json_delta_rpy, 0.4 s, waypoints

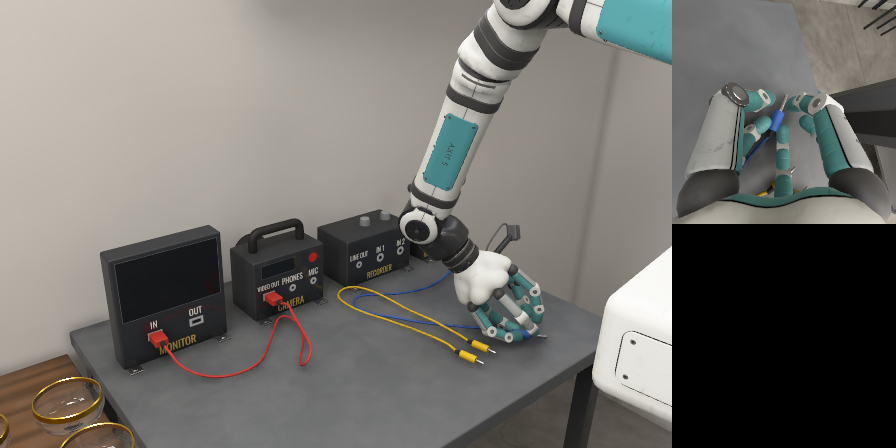R 439 -247 31, -57 -42 -70, -38 90 -22, 39, tips 0 -30 147, 18 -6 147, 17 24 147, -16 18 147, -26 -5 148. Base. Camera 34 603 573, 66 -65 -38, -70 -71 1

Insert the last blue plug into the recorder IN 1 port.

{"arm": {"position": {"x": -0.5, "y": 0.6, "z": 20.4}, "grip": 0.24, "thumb": {"thumb_x": 0.0, "thumb_y": 0.3, "thumb_z": 0.3}, "index": {"index_x": -0.2, "index_y": -0.1, "index_z": 0.0}, "middle": {"middle_x": 0.4, "middle_y": 0.6, "middle_z": 0.2}, "ring": {"ring_x": -4.1, "ring_y": -7.7, "ring_z": -2.0}, "little": {"little_x": 1.9, "little_y": 8.5, "little_z": -2.1}}, "base": {"forward": -0.1, "left": 0.0, "turn_left": 0.0}}
